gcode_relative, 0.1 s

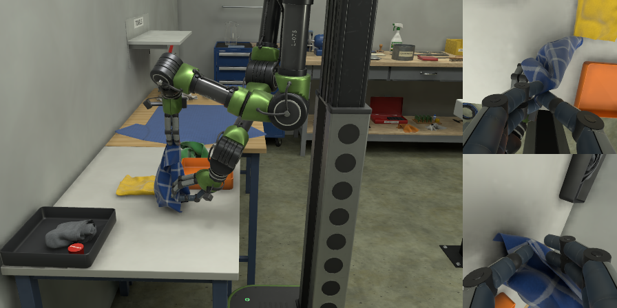R 390 106 71, 86 -12 -50, 51 34 79, 14, tips 0 -17 145, 12 14 147, -12 14 147. L 400 80 246, 0 0 -100, 0 -100 0, 0, tips 0 6 146, 12 -4 148, -12 -4 147. Base. Camera 221 1305 686, 0 -93 -37, -100 -1 1

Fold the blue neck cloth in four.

T1 G91 G1 X0.0 Y0.0 Z0.0 A0.0 B0.0 C0.0 S5.3
T1 M100 (thumb) 0.0 1.2 0.0
T1 M100 (index) 0.0 -1.4 0.0
T1 M100 (middle) 0.0 -1.4 0.0
